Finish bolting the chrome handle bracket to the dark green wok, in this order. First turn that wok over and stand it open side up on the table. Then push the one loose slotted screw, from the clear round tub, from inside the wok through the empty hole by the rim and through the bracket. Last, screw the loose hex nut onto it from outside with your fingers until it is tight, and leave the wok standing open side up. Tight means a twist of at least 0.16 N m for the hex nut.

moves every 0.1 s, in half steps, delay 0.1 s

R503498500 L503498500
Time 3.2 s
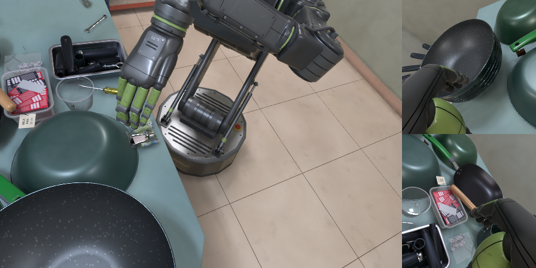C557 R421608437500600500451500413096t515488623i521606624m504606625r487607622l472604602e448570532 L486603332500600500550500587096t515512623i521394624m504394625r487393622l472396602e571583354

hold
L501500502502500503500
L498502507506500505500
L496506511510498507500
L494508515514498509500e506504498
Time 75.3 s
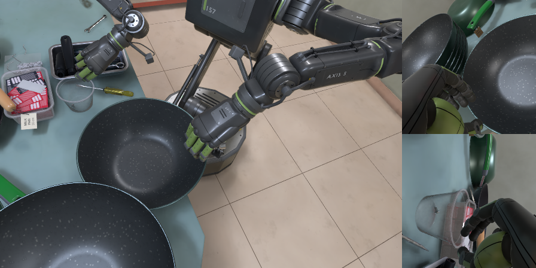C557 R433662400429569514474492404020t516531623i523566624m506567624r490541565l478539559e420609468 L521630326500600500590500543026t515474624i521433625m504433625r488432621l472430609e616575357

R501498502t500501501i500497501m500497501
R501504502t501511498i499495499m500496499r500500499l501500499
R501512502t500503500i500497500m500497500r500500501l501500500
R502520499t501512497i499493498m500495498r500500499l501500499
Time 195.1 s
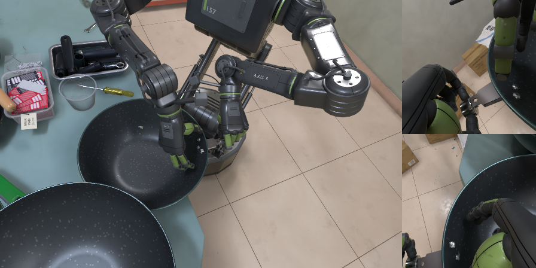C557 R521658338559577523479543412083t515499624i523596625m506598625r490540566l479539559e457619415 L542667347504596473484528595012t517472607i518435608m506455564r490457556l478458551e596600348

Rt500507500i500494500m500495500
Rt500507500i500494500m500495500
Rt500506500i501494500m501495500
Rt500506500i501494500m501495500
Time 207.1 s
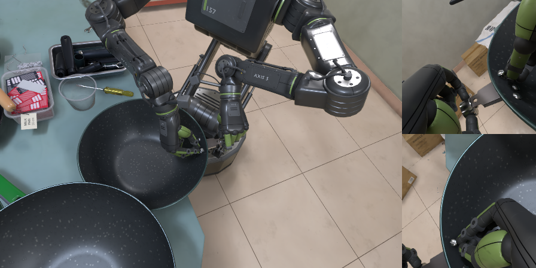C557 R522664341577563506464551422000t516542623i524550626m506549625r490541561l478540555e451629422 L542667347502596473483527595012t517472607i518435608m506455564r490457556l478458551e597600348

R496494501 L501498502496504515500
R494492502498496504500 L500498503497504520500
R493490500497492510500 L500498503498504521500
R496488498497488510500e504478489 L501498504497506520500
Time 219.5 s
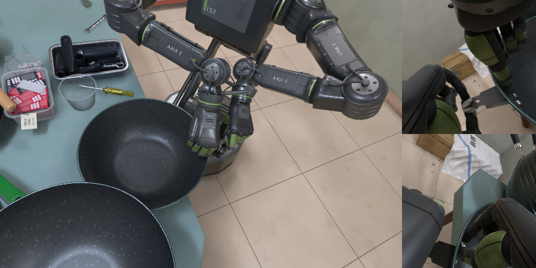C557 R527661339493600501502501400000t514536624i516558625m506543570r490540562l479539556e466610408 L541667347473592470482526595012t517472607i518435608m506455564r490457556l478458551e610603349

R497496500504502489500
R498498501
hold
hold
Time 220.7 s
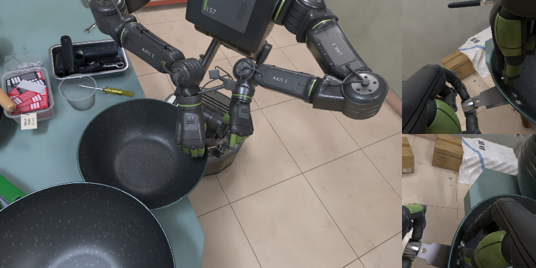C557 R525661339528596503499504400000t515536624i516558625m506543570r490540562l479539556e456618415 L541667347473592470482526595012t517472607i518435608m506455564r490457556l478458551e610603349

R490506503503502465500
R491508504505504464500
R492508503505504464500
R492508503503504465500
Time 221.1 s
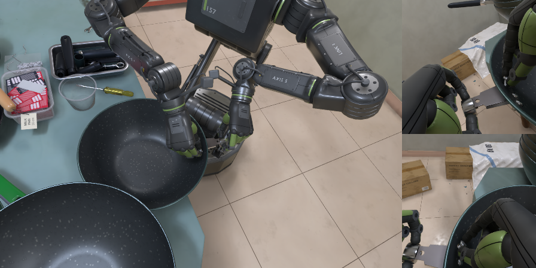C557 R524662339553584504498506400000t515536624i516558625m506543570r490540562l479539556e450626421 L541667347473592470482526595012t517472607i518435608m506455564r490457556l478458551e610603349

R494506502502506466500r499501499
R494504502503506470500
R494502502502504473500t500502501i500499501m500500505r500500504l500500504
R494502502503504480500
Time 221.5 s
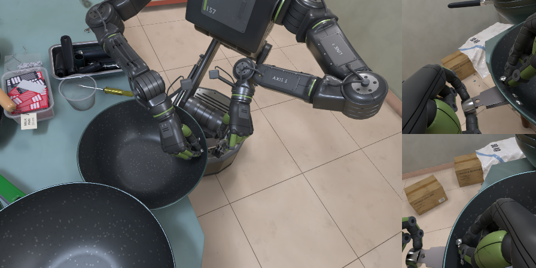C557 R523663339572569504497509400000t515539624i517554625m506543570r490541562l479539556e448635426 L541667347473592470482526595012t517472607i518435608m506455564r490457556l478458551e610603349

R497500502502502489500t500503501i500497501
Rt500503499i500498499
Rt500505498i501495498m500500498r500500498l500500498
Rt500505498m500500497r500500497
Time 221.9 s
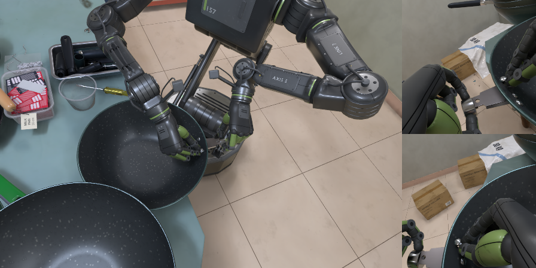C557 R523663339577563503496510401000t515541625i516553626m506543574r490541566l479539560e448638428 L541667347473592470482526595012t517472607i518435608m506455564r490457556l478458551e610603349

R500498503m500500497l501500497
Rt501510497i502490497m500500498r500500498
Rm500500497r500500497l501501498
R497496502t500505499i500495499m500500497l500500498
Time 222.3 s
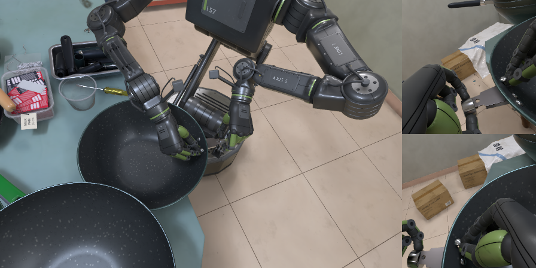C557 R523663339577563503496510401000t515542624i517553625m507543571r490541563l479539557e448638428 L541667347473592470482526595012t517472607i518435608m506455564r490457556l478458551e610603349

R494494502501500504500t500506498i500494498m500500497r500501497l500500498
R493490500503500510500t503523490i504478489m500501498r500501499l500500499
R496484501509502518500t506537479i508464477r499501499l500501499
R500482500515502526500t507542474i509460472m500501498r499501498l500501498
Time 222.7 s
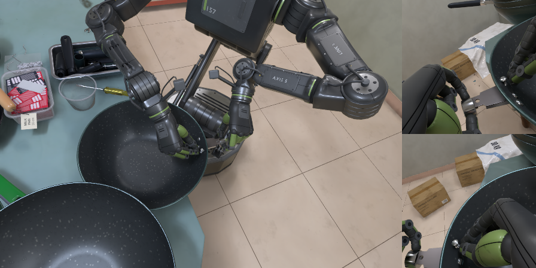C557 R522662339574567505495512401000t514543624i517551625m507544567r490541560l479540555e448636428 L541667347473592470482526595012t517472607i518435608m506455564r490457556l478458551e610603349

R502482499516502531500m500500497r500501497
R504484499516502531500m500500497l500501498
R506486498516502531500t510536476i508463473m500500497r500501498l500501498
R506486498516500531500t509518488i503489492m500501498r500501498l500501498
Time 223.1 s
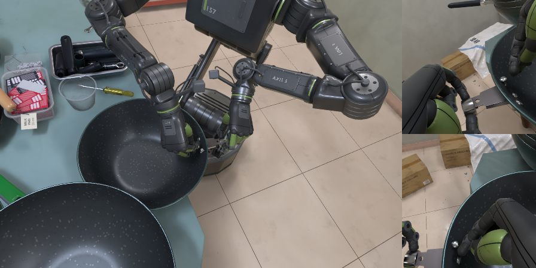C557 R522660339557581513490523403000t509557617i520533616m506546564r490542557l478541552e451626420 L541667347473592470482526595012t517472607i518435608m506455564r490457556l478458551e610603349

R506486498519498531500t508508495i502498499m500501498r500501498l500501498
R506488498519498531500t506499500i500506504m500501498r500501498l500501498
R506488498517496530500t505492504i499512507m500501498r499501498l500501498e553450467
R504486499517496530500t504486506i499516508m500499498e557444469
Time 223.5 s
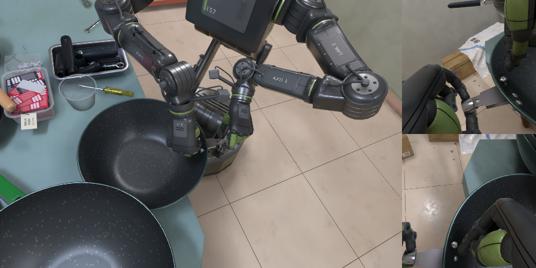C557 R523658338537589526484533407000t510557616i520536618m506548562r490544555l478543550e461615412 L541667347473592470482526595012t517472607i518435608m506455564r490457556l478458551e610603349

R504486499515498526500m500497501r500499502l501499502e555446473
R503490500512498519500t504490505i500511504m500497503r500499504l501498504
R501494502506498508500m500497505r500498504l501498504
Rt504493503r500499503l501499503
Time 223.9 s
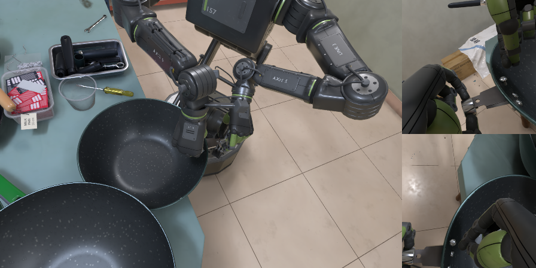C557 R523656338521591536480540411000t509550620i519543622m506545564r490543557l478541552e472605406 L541667347473592470482526595012t517472606i518435608m506455564r490457556l478458551e610603349

R500498503500500500500i501508503m500499503r500499502
Rt503493503m500500502
Rt503487504i503512503m499497504r500500501
Rt504488504m500500508
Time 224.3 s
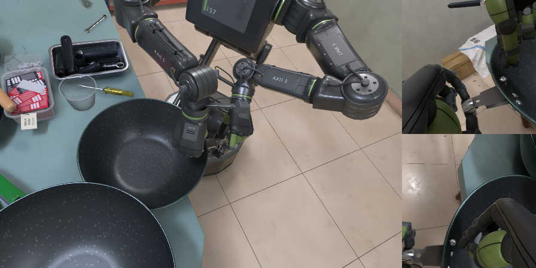C557 R523656338521591537480541411000t509548620i520546623m506544568r490541560l479541554e473605406 L541667347473592470482526595012t517472606i518435608m506455564r490457556l478458551e610603349

Rm500502510
Rm500503510
Rt501500500i499500500m500501508
Rt501501500m500500506
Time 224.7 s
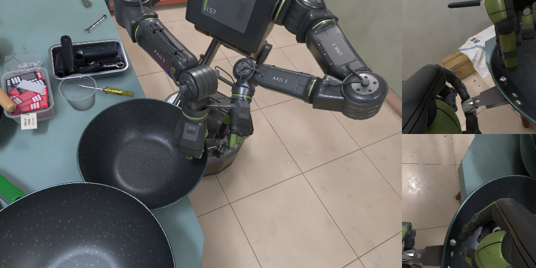C557 R523656338521591537480541411000t513538624i523556626m506544580r490542560l479541554e473605406 L541667347473592470482526595012t517472606i518435608m506455564r490457556l478458551e610603349

Ri499499500m500499505
Rm500499505
Rt501501501i499499500m500499505
Rm500499505
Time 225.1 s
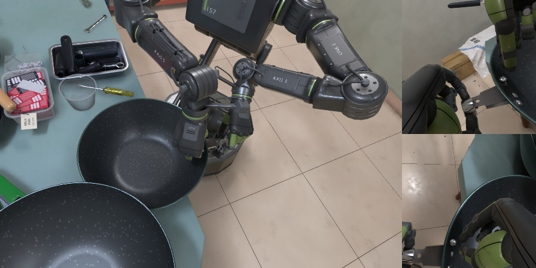C557 R523656338521591537480541411000t514539624i521555626m506543587r490542560l479541554e473605406 L541667347473592470482526595012t517472606i518435608m506455564r490457556l478458551e610603349

Ri500499500m500499505
Rm500499505
Rm500500505
Rm499500505
Rm499500506
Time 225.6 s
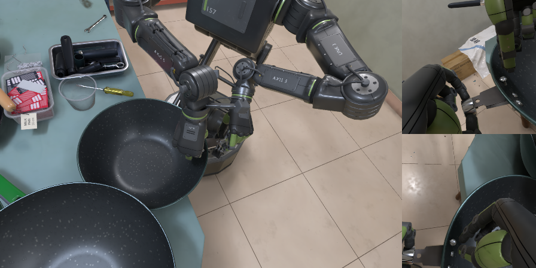C557 R523656338521591537480541411000t515539625i521554626m506542594r490542560l479541554e473605406 L541667347473592470482526595012t517472606i518435608m506455564r490457556l478458551e610603349

R497498502m500500505
Rm500501505 Lt501498499i500506497
Rm500501506
hold
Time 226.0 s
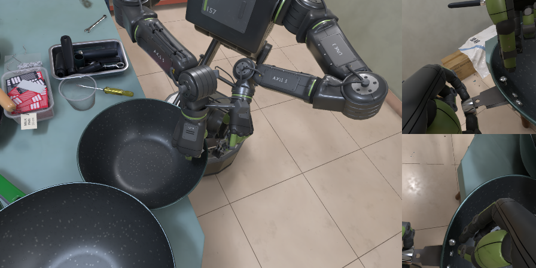C557 R523656338521591537480541411000t516538625i521554626m505542600r490542560l479541554e472605406 L541667347473592470482526595012t518472607i518435608m506455564r490457556l478458551e610603349

Rm500501505
Rm500497503 Lt500497498i501507496
Rm500501505 Lt500495498i501508496
Rm500503506 Lt500497499i501507497m500500499
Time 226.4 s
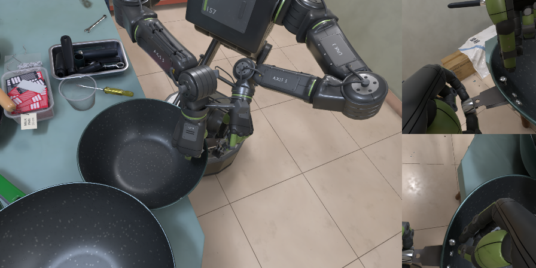C557 R523656338521591537480541411000t516539625i521554626m505543606r490542560l479541554e472605406 L541667347473592470482526595012t518472607i517435608m506455564r490457556l478458551e610603349

Rm500504506 Lt500498499i501506497
Rm500504506
Rm499503505 Lm500500501
Rm499503505
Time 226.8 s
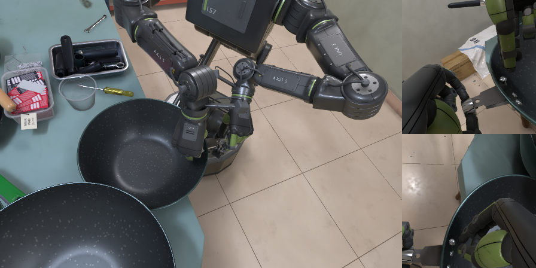C557 R523656338521591537480541411000t516539625i521554626m505545613r490542560l479541554e472605406 L541667347473592470482526595012t518472607i517435608m506455563r490457556l478458551e610603349

Rm500503505
Rm500503505
Rm500504505
Rm500504505
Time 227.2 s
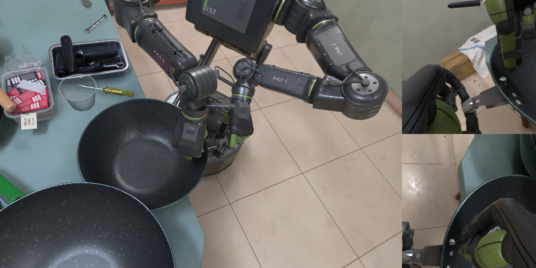C557 R523656338521591537480541411000t515539625i521554626m505550620r490542560l479541554e472605406 L541667347473592470482526595012t518472607i517435608m506455564r490457556l478458551e610603349

Rm500503503
hold
hold
Rt500497500i500504501m500499499
Rt499485502i499519503m500492490
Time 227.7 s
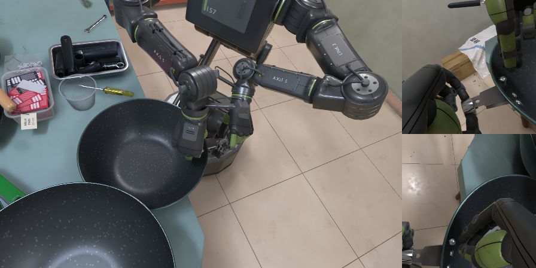C557 R523656338521591537480541411000t515539625i521554626m504554625r490542560l479541554e472605406 L541667347473592470482526595012t518472607i517435608m506455564r490457556l478458551e610603349

Rt500467502i498531503m501486472r500500502l500500501
Rt501462500i497540498m502490458l500500502
Rt501467497i495529496m501498466l500500503
Rt501479496i496519495r500500502
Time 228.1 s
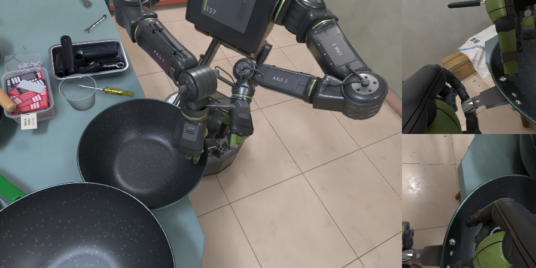C557 R523656338521591537480541411046t515504627i519591628m506540587r490542562l478541556e472605406 L541667347473592470482526595012t518472607i517435608m506455564r490457556l478458551e610603349

Rt500488497m500501495r500500502
Rm500501496r500500502l500500501
Rm500502497r500500502
Rt500504501i500498501r500499502l501498502
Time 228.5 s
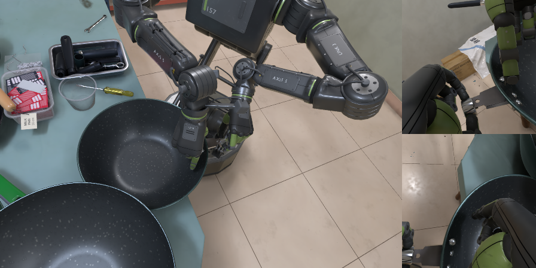C557 R523656338521591537480541411071t515488623i515605624m506542576r490542564l478541558e472605406 L541667347473592470482526595012t518472607i517435608m506455564r490457556l478458551e610603349

R500498503495498496500t500516501i500489502
R498500504488498494500t500516499i500489501r500499501
R496500505484498489500t500512496i500487497
R499500506483496488500t500509490i500489491
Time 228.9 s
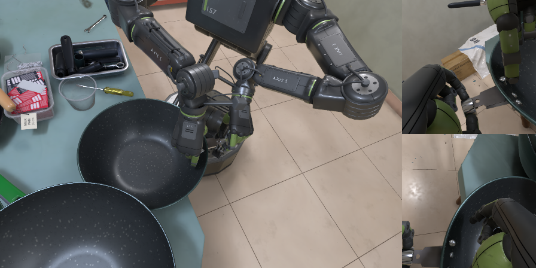C557 R523657338523592532482536408051t515503623i515594625m506544575r490540566l479539559e470606407 L541667347473592470482526595012t518472607i517435608m506455564r490457556l478458551e610603349

R499500506484496489500t500511485i500486483
R499500506484496489500t501511487i501489486
R498500504484496489500t501513492i501490492
R498500504486496488500t501510497i501490498
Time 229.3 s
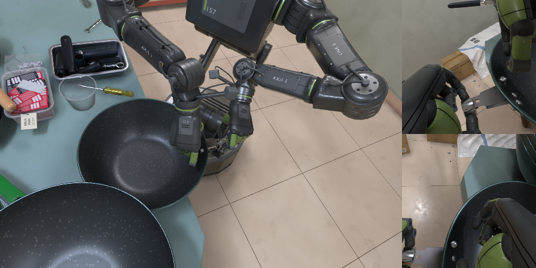C557 R523657338530593521488525404028t516517608i516577609m506544575r490540566l479539560e461609410 L541667347473592470482526595012t518472607i517435608m506455564r490457556l478458551e610603349

R499500506486496488500t501512499i501488500
R499500506483496488500t501507500i501495500
R499500506483494488500i501495500
R498502504486494488500t500503500
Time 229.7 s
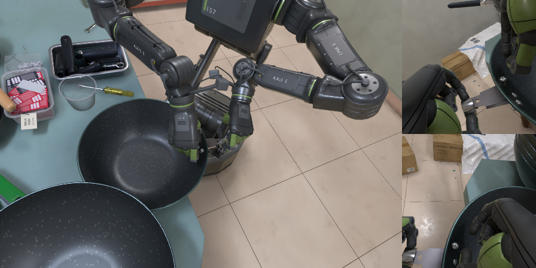C557 R523658338538592511493515401011t517529607i517566608m506544575r490540566l479539559e455613415 L541667347473592470482526595012t518472607i517435608m506455564r490457556l478458551e610603349

R498500504486494488500t500497499i501494498m500500499r500500499e479514516
R499500506486494488500t500495500i500498500r499500500
R498500504486494488500t500501499i500497499r499500500
R498502504486494488500t501512495i502491495m500500498r500500498l500501498
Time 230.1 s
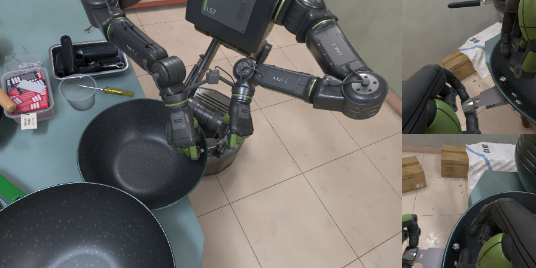C557 R523658339545589503498504400011t517527606i518562607m506544574r490540566l479539559e450617419 L541667347473592470482526595012t518472607i517435608m506455564r490457556l478458551e610603349

R501502504491496492500t500503500i500501500m500500501r501500500l500501500
R502504503496498495500t500499501i499504502m500500501l500500501
R504504502
R502504503
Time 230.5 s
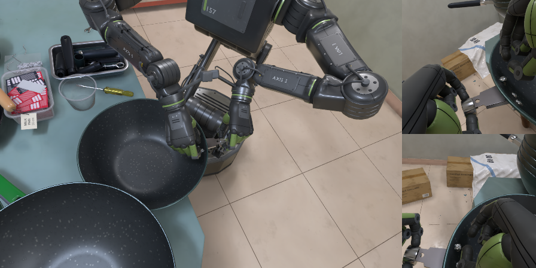C557 R524659338550587499501498400006t518532606i518562607m506544574r490540566l479539560e448621421 L541667347473592470482526595012t518472607i517435608m506455564r490457556l478458551e610603349

R502504503
R502504503
R504504502
R504504502
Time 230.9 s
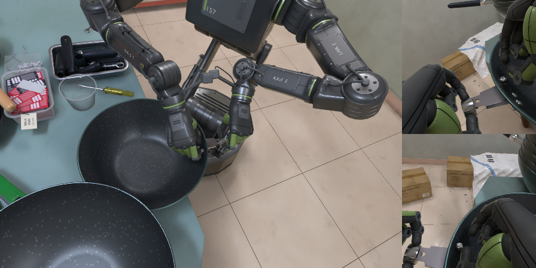C557 R524660339550587499501498400007t518531606i518563608m506544574r491540566l479539560e448622421 L541667347473592470482526595012t518472607i517435608m506455564r490457556l478458551e610603349

R504504502
R502504503
R502504503 Lt499498498
R504504502
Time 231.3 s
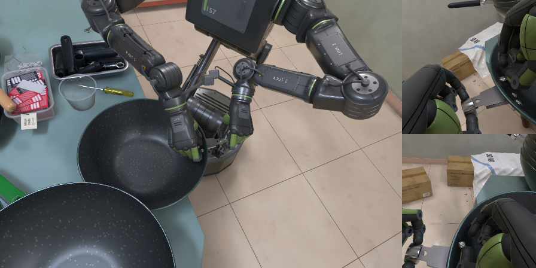C557 R525662339550587499501498400007t518531606i518563608m506544574r491540566l479539560e449623421 L541667347473592470482526595012t518472607i517435608m506455564r490457556l478458551e610603349

R504504502
R502504503
R501502502
hold
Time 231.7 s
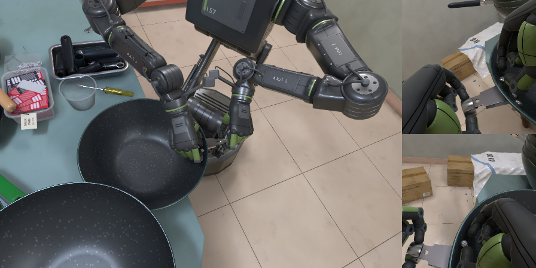C557 R526663339550587499501498400007t518531606i518563608m506544574r491540566l479539560e449624421 L541667347473592470482526595012t517472606i517435608m506455564r490457556l478458551e610603349

hold
R501500504
R502502503
R502502503
R502502503
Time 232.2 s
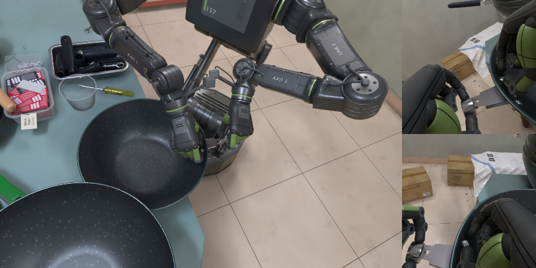C557 R526664339550587499501498400007t518531606i518563608m506544574r491540566l479539560e450624421 L541667347473592470482526595012t517472606i517435608m506455564r490457556l478458551e610603349

R502504503
R502504503
hold
hold
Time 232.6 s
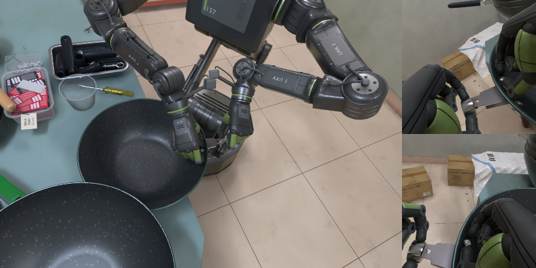C557 R527665339550587499501498400007t518531606i518563608m506544574r491540566l479539560e450625421 L541667347473592470482526595012t517472606i517435608m506455564r490457556l478458551e610603349

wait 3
R500498503498500501500t500505500i500495500
hold
Ri501495500
R500498503i501495500
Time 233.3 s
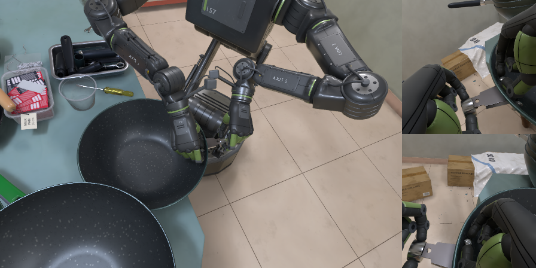C557 R527665339550587499501498400002t518534606i518559608m506544574r491540566l479539560e450625421 L541667347473592470482526595012t517472606i517435608m506455564r490457556l478458551e610603349

Rt500498500i500499499
Rt500499499i500498498m500500498r499500498l500500498
Rm500500497r500500497l501500497
Rt500503499i500498500m500500497r500500497
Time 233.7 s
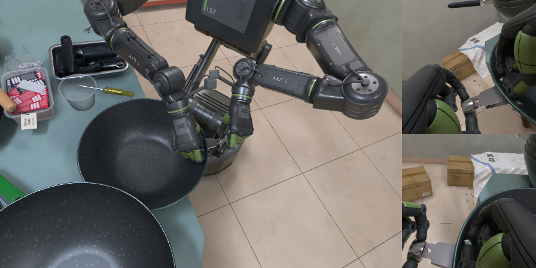C557 R527665339550587499501498400002t517534606i519557607m506544574r490540565l479539559e450625421 L541667347473592470482526595012t517472606i517435608m506455564r490457556l478458551e610603349

Rm500500497r500500497l501500497
Rm500500497
Ri500498499m500500497r500501498l500501498
Rt501503499
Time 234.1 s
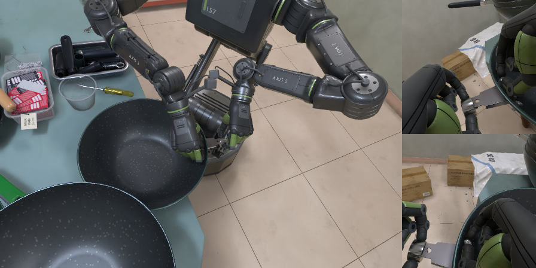C557 R527665339550587499501498400001t517535606i518557608m506544569r490540562l479539556e450625421 L541667347473592470482526595012t517472606i517435608m506455564r490457556l478458551e610603349

Ri501497499r500501499
hold
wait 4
R500498503
R500496503
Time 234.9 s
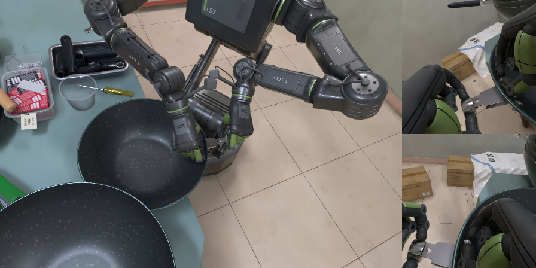C557 R527665339550587499501498400000t518535606i519556608m506544568r490541560l479540555e450625421 L541667347473592470482526595012t517472606i517435608m506455564r490457556l478458551e610603349

hold
hold
R498496501502498499500
hold
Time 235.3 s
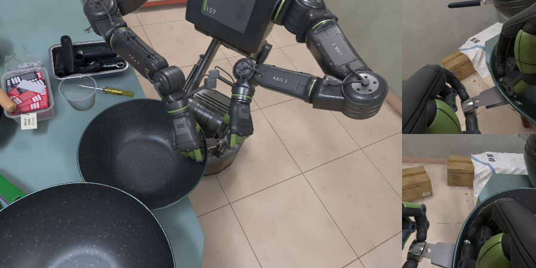C557 R527665339550587499501498400000t518535606i519556608m506544568r490541560l479540555e450625421 L541667347473592470482526595012t517472606i517435608m506455564r490457556l478458551e610603349

R498496501
R498494501
R497494502
R497494502
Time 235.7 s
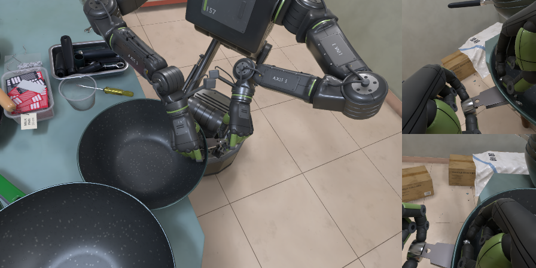C557 R527664339550587500502499400000t518535606i519556608m506544568r490541560l479540555e450624421 L541667347473592470482526595012t517472606i517435608m506455564r490457556l478458551e610603349

R497494502
R498494501
hold
R500496503
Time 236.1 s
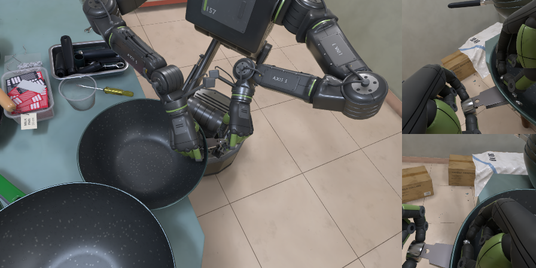C557 R526664339550587500502499400000t518535606i519556608m506544568r490541560l479540555e450624421 L541667347473592470482526595012t517472606i517435608m506455564r490457556l478458551e610603349

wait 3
Lt499499500
R500498503499502498500
R497498502507506492500
R494500502515508486500
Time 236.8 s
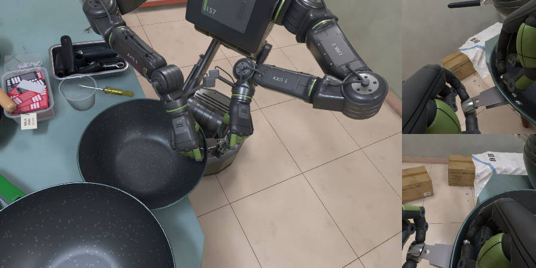C557 R526663339550586499501498400000t518535606i519556608m506544568r490541560l479540555e449624421 L541667347473592470482526595012t517472607i517435608m506455564r490457556l478458551e610603349

R493500500517510482500
R494500502517512482500
R492500503517512482500
R492500503517512482500
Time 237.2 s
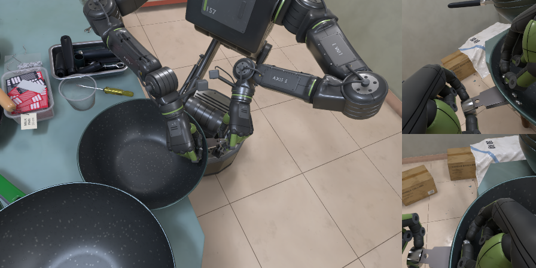C557 R526663339561579505494511401000t518535606i519556608m506544568r490541560l479540555e449626421 L541667347473592470482526595012t517472607i517435608m506455564r490457556l478458551e610603349

R494500502515514484500
R493500500515514484500e498504504
R494502505518516484500
R495504506520518483500
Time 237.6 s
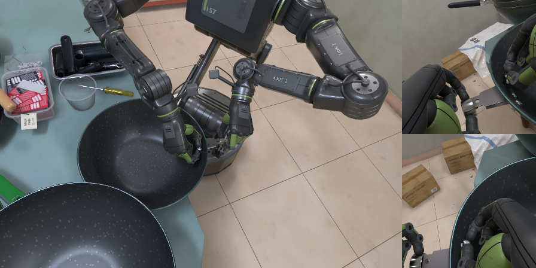C557 R525664339571570508487524404000t518535606i519556608m506544568r490541560l479540555e449628423 L541667347473592470482526595012t517472607i517435608m506455564r490457556l478458551e610603349

R495504506518518481500
R494504505517518482500
R496504505518520484500
R498504507518522484500
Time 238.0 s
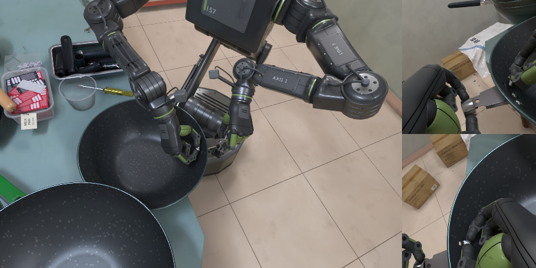C557 R524664340581558506478540411000t518535606i519556608m506544568r490541560l479540555e448631424 L541667347473592470482526595012t517472607i517435608m506455564r490457556l478458551e610603349

R496504508516522485500
R495504506516522485500
R495504506516522485500
R498504507515520486500e493504508
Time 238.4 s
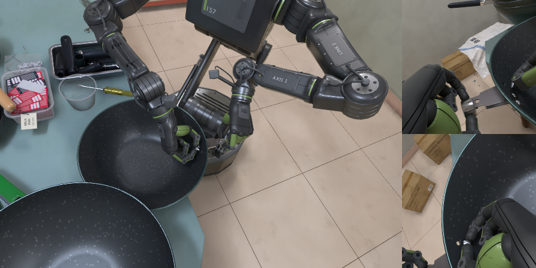C557 R523665340588547499470555422000t518535606i519556608m506544568r490541560l479540555e447633426 L541667347473592470482526595012t517472607i517435608m506455564r490457556l478458551e610603349

R499500506508512491500
R500498503
hold
R498498501500500500500
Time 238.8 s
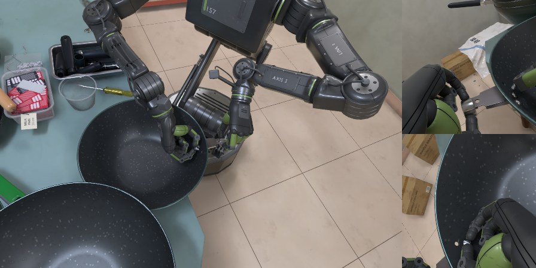C557 R523666341591541493467562429000t518535606i519556608m506544568r490541560l479540555e446634427 L541667347473592470482526595012t517472607i517435608m506455564r490457556l478458551e610603349

R500498503500502500500
R501496502498508494500
R503496500493512488500
R503496500492516486500
